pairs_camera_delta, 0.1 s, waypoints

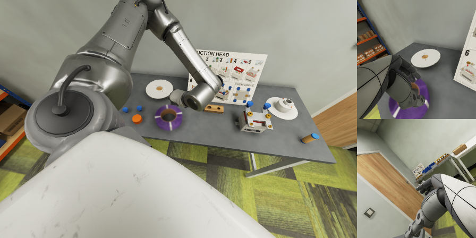R 576 252 184, 34 -68 65, 94 24 -24, 104, tips 9 -10 133, 25 112 135, 7 113 135, -11 113 131. L 13 -86 638, 11 27 96, 83 51 -24, 44, tips 14 -21 134, 26 -81 135, 7 -81 136, -11 -43 71. Base. Head 38 57. Camera 620, 0 -55 -84

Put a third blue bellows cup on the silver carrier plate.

R: position x=-1 y=+0 z=-1 rotation rx=+0.0 ry=+0.1 rz=+0.0 | L: position x=-80 y=-3 z=+14 rotation rx=-0.9 ry=-4.7 rz=-8.7 grip=+1 thumb thumb_x=+0 thumb_y=+0 thumb_z=+0 index index_x=+0 index_y=+0 index_z=+0 middle middle_x=+0 middle_y=+0 middle_z=+0 ring ring_x=+0 ring_y=+0 ring_z=+0 | base forward=+0 left=+0 turn_left=+0.0 | head pan=-1.0 tilt=+0.0
